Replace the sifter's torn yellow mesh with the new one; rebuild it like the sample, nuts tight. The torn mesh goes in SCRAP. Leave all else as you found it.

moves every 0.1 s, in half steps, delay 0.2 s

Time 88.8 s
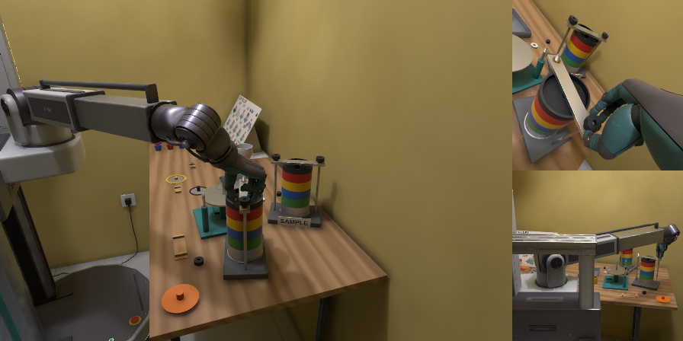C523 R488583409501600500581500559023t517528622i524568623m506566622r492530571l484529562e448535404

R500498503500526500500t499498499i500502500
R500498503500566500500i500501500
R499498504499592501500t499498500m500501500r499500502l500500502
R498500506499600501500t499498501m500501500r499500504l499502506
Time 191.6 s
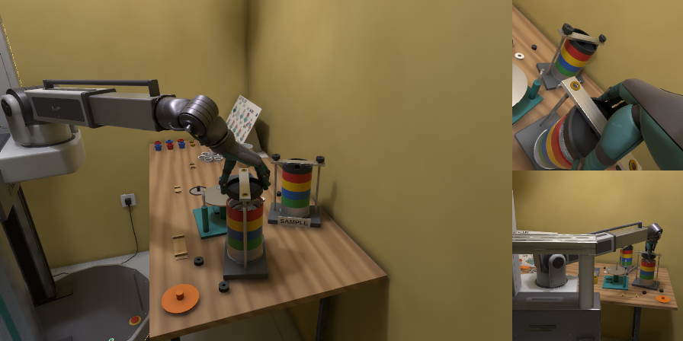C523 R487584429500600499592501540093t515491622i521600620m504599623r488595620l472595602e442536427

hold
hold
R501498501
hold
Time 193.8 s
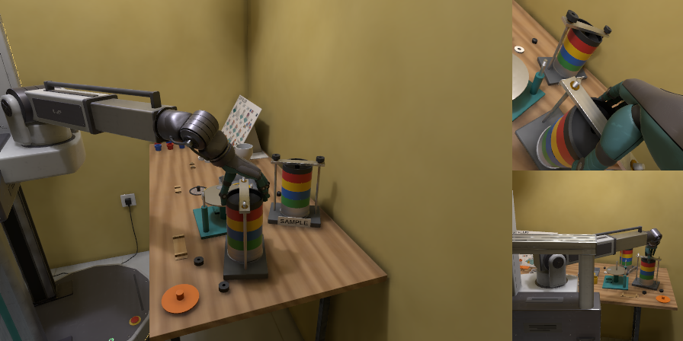C523 R487592429500600499592501539093t515491622i521600620m504599623r488595620l472595602e442542427

hold
hold
R500500503r500499500
hold
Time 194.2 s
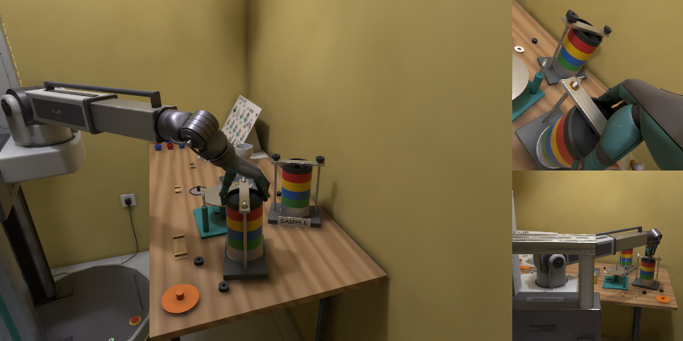C523 R487592428500600499592501539093t515490622i521600620m504598623r487595620l472595602e442542427

hold
Rt499507501i499495502m501494501
R503498503t500503500i500498500m500498500r500499500
Rt500499500i500501500m500501500r500501500
R500494503l500501500
R500482503t500499500i500501500m500501500r500502500
R500468503t500499500i500501500m500501500l500502499
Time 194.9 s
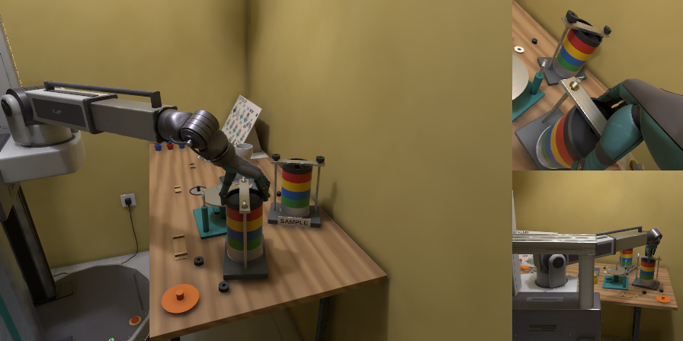C523 R488592429500600499592501539093t515489621i521601620m504600623r487596620l472595602e442542427

R502456507t500497499i500502499m500503500r500503500l500503499
R502452515t500494497i500506497m500508498r500506500l500506497
R503466527t498493496i500509495m500512496r500514496l500511493
R503482532m500510496r500513495l500510493
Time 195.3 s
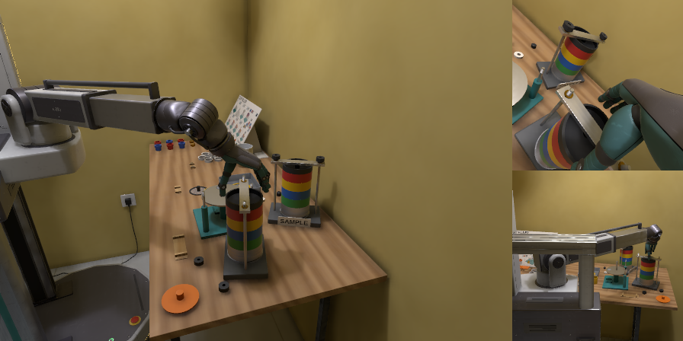C523 R488584429500600499592500539093t515487621i521603619m504602623r487599620l472597601e442537428

R503492524t500499499
Rr500504498l500503497
hold
hold
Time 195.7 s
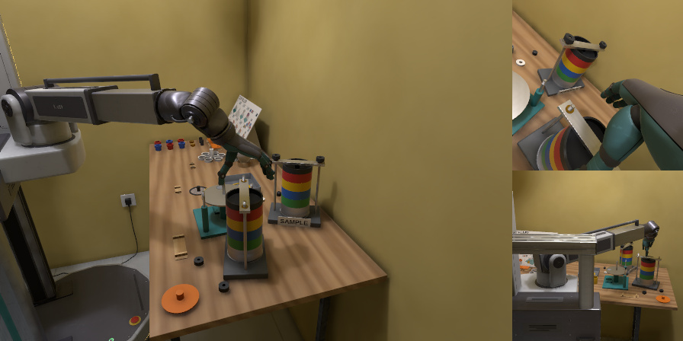C523 R488580434500600499592501539093t514482618i521611615m504613619r487612615l472608594e442533432

Rt505503501i500502499
Rt532521504i501509495m500507498r500502499
Rt557551495i503517489m500519493r499509495l498502498
Rt558579476i504520486m500526488r498516490l494504497
Rt526592459i504518485m500524486r496520485l490509490
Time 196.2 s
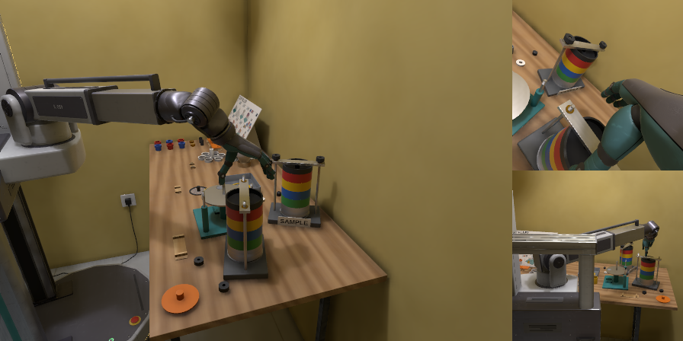C523 R488581434500600499592501539093t523486620i522614613m504614619r487613615l472609593e442533432

Rt492577458i503513488m501516488r496519484l491507492
Rt476548473i502508492m501510491r497513487
Rt483519490i501503497m500504496
Rt489501504i501494507m500481514r500497503l499499501
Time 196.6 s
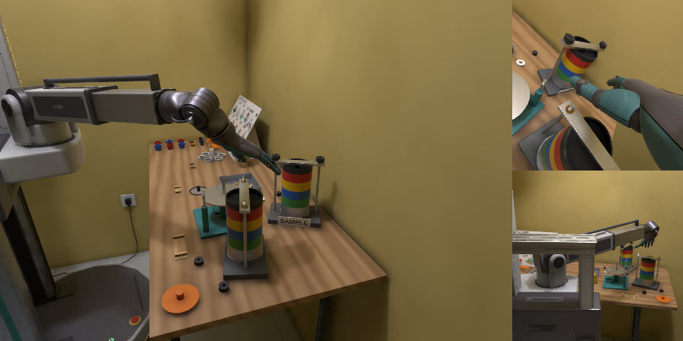C523 R488581434500600499592501539042t578582585i526636596m504643604r484634601l463617586e442533432

Rt490490514i502482516m500428522r503454524l501483513
Rt483483518i502478518m501393492r507406510l510442517
Rt477481515i501478515m501406464r508396473l518420493
Rt481487509m501447453r506428451l517431473
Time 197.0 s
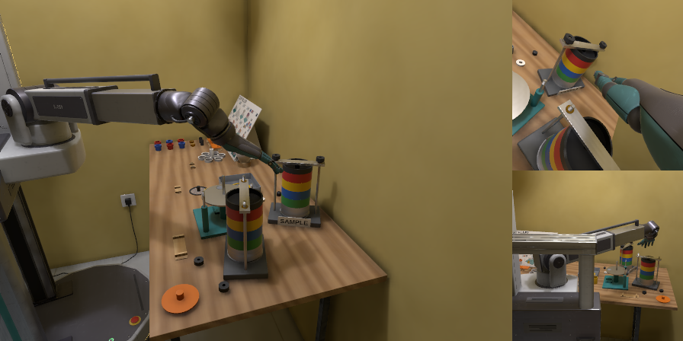C523 R488581434500600499592501539016t557598580i528633600m504624617r483631603l461614587e442533432

Rt489493502i500492504l514464465
Rt496498500m500496488l507490481
Rt499498499m500499495r500499497
R497500500501500501500m500500497r500500498l501499497
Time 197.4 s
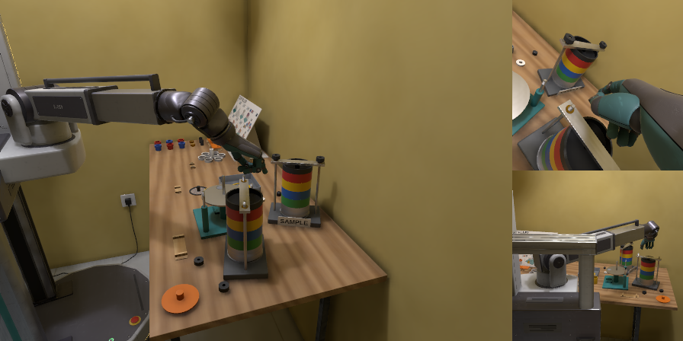C523 R488581434500600499592501539000t534580595i529612615m505530579r491527574l479532575e442533432

R490500496506500508500
R481498494509500516500l501500497
R471498490514502523500l501500497
R465498488517504526500
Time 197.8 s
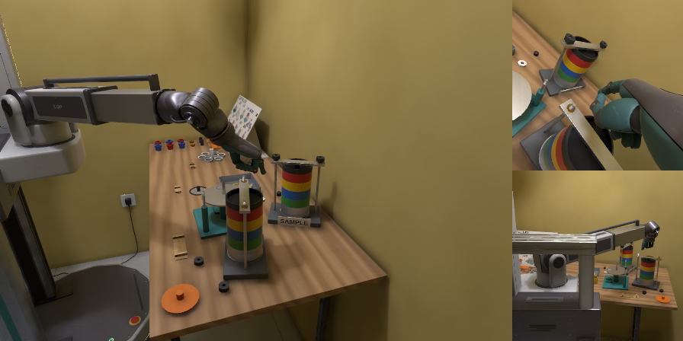C523 R487581434497600501592502539000t533579594i529610615m505529574r492526569l481529568e442533431

R464498487519504527500l501500498
R470498489517502523500
R478500494512502519500
R487500497508502512500
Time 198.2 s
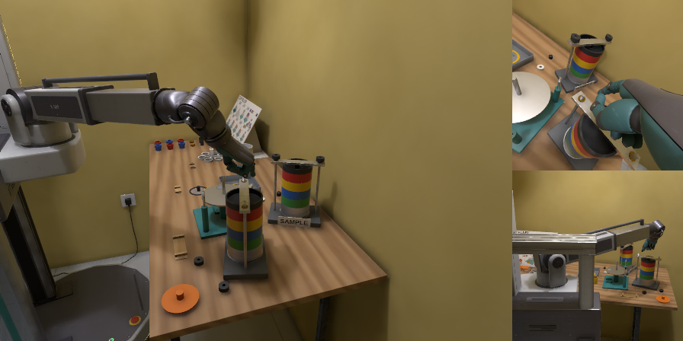C523 R479580431480597513591514538000t533578594i529610615m505529574r492526568l481529565e444531424

hold
hold
R502500504
hold
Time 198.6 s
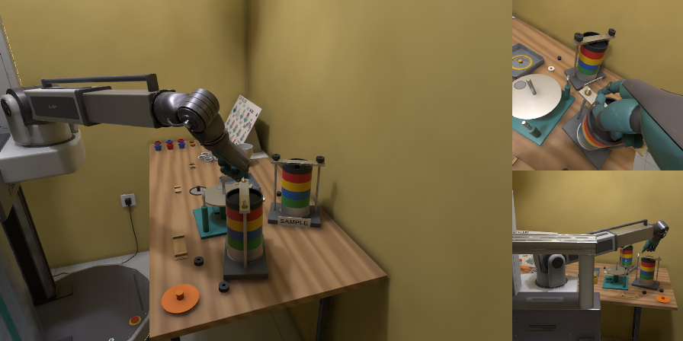C523 R475580430471594520590519538000t533578594i529610615m505529574r492526568l481529565e444531420

hold
R509502516
R514504529
R510514525
R505522512
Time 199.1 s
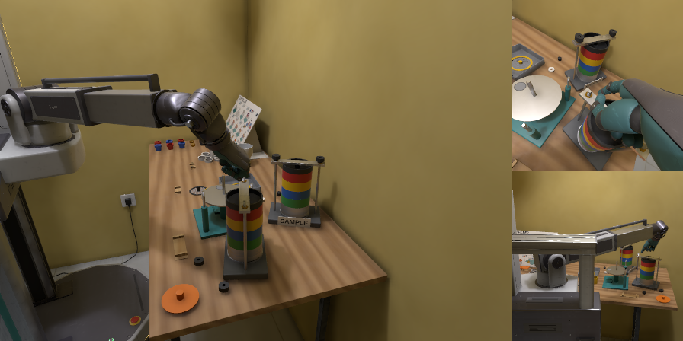C523 R476580433471594520590519538000t533578594i529610615m505529574r492526568l481529565e445531421

R500520506
R499514504
R496508504
R496504504
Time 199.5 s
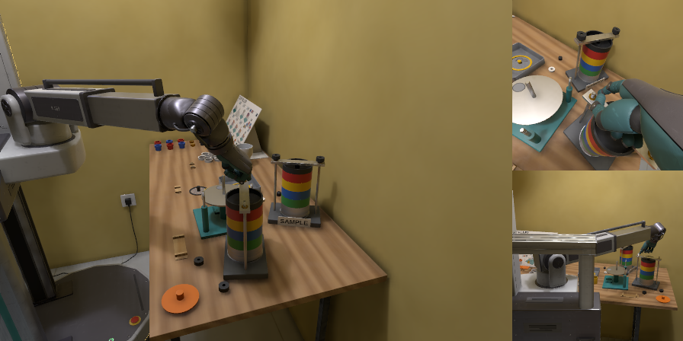C523 R477584435471594520590519538000t533578594i529610615m505529574r492526568l481529565e446535424

R495502506
R495500506
R496500504
R500500503
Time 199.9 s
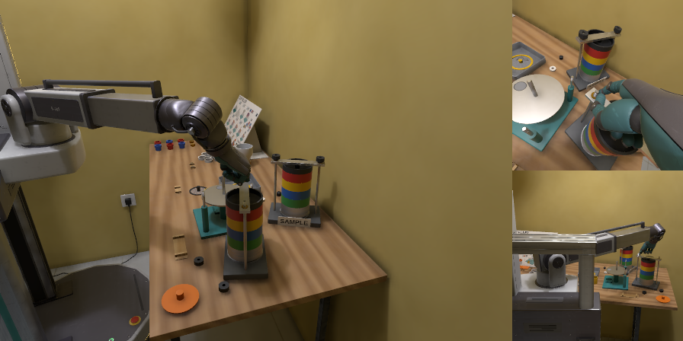C523 R475585435472594520590519538000t533578594i529611615m505529574r492526568l481529565e445536424

R506496500
R510490498i501498501
R508480497
R504472496
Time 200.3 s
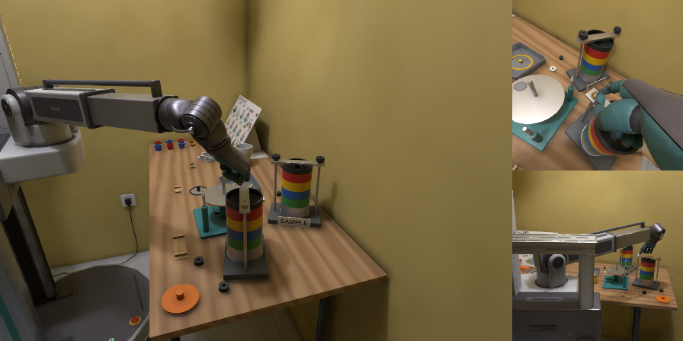C523 R476584435472594520590519538000t533578594i529611615m505529574r492526568l481529565e445535424

R496478486
R490488478i500501500
R492496482
R497500495
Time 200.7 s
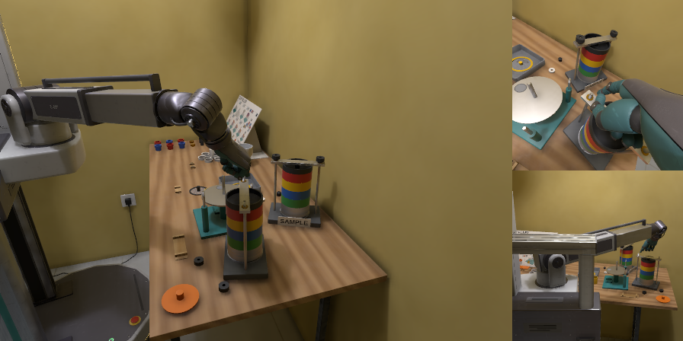C523 R476580433471594520590519538000t533578594i529610616m505529574r492526568l481529565e445531422

hold
hold
R499492489499506501500
R497484470496512502500
R494478452493520505500
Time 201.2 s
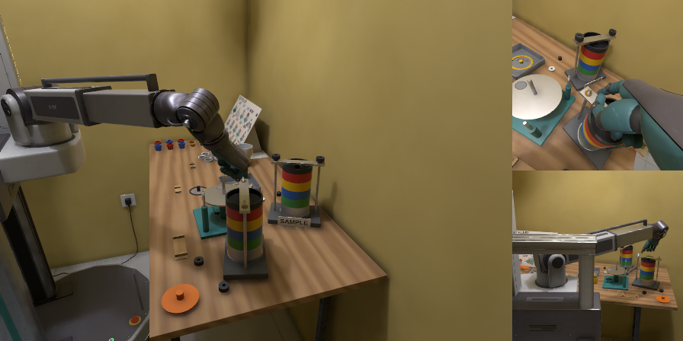C523 R475580431471594520590519538000t533578594i529611616m505529574r492526568l481529565e444531420

R493476435492526506500
R491480423490528505500
R492488421490530505500
R496502427492530506500
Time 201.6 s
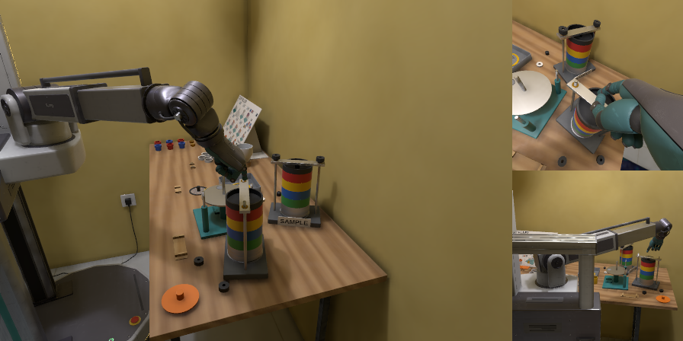C523 R473576421471594520594523524000t533578594i529611616m505529574r492526568l481529565e442527414

R498512436492526506500
R500518457493520505500
R500516479495514503500
R501508493
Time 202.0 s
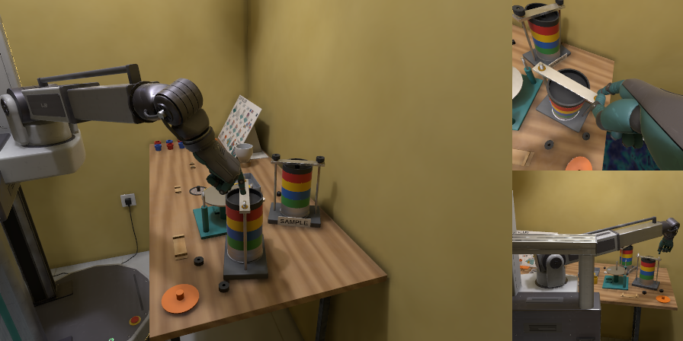C523 R472576404472594521596528502000t533578594i529611616m505529574r492526568l481529565e440525405

R501502501499502501500
hold
hold
R514500515
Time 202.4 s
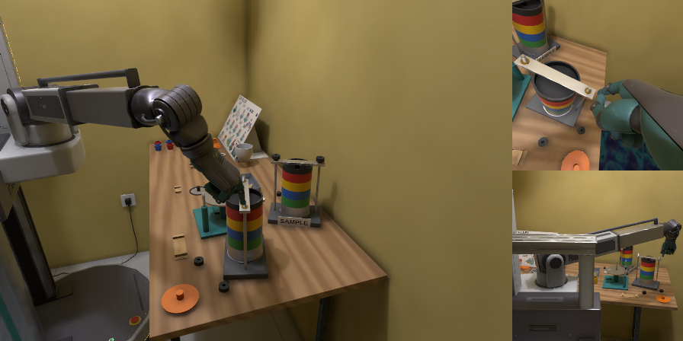C523 R472578401472594521595530495000t533578594i529611616m505529574r492526568l481529565e440527403

R525502523
R524512521
R511522512
R503522508
